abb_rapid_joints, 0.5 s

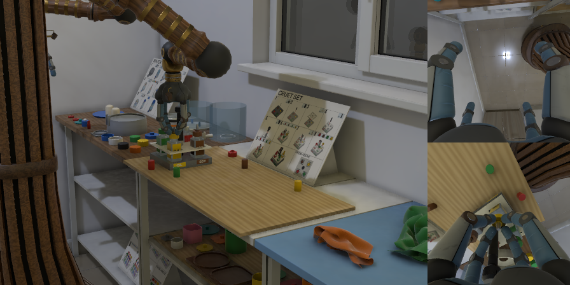R joints 37 53 -110 116 49 -91 -15, 454 -6 154, 0 0 -100, -18 98 0, 24, tips 0 -22 179, 22 0 179, 1 21 178, -21 0 179. L joints 20 68 101 130 -66 -96 -20, 111 655 309, 0 0 -100, 66 -75 0, 195, tips 0 110 179, 110 0 179, 0 -110 179, -110 0 179. Torso joints 560. Base. Camera -548 -2062 698, 48 84 -25, 87 -49 0
T_ROB_R: MoveAbsJ [36.8,53.1,-109.6,115.5,48.7,-90.6,-15.3], vmax, fine, tool0;
T_ROB_R: g_MoveTo 23.5;
T_ROB_R: Set_thumb [0.0,-21.9,179.0];
T_ROB_R: Set_index [22.0,-0.5,179.1];
T_ROB_R: Set_middle [1.1,21.2,178.5];
T_ROB_R: Set_ring [-21.4,0.4,178.5];
T_ROB_L: MoveAbsJ [20.4,67.9,100.7,130.5,-66.1,-96.4,-20.4], vmax, fine, tool0;
T_ROB_L: g_MoveTo 195.4;
T_ROB_L: Set_thumb [0.0,109.7,178.9];
T_ROB_L: Set_index [109.7,0.0,178.9];
T_ROB_L: Set_middle [0.0,-109.8,178.8];
T_ROB_L: Set_ring [-109.8,0.0,178.8];
Set_torso [560.5];
Set_base [0.0,0.0,0.0];

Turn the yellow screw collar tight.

T_ROB_R: MoveAbsJ [39.4,46.8,-106.5,115.8,44.4,-96.2,6.7], vmax, fine, tool0;
T_ROB_R: g_MoveTo 25.5;
T_ROB_R: Set_thumb [0.0,-21.8,178.3];
T_ROB_R: Set_index [22.1,-0.2,179.4];
T_ROB_R: Set_middle [-1.0,23.1,179.6];
T_ROB_R: Set_ring [-21.3,0.1,178.9];
